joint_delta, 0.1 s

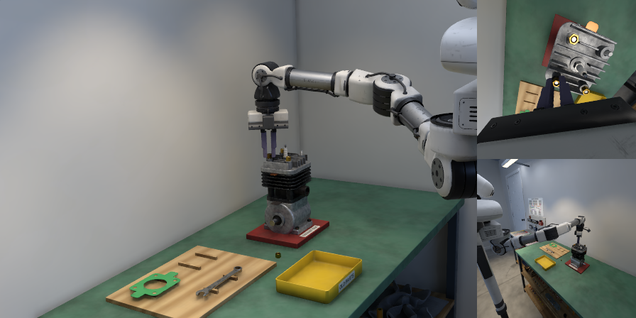R joints 52 107 -95 57 -73 95 63, 839 -253 251, 1 1 -100, -85 -52 -1, 12. Torso joints 665. Base. Camera -60 1241 680, 54 -80 -25, -84 -55 -6

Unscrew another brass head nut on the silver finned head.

R502490518504480507205488 B500500500
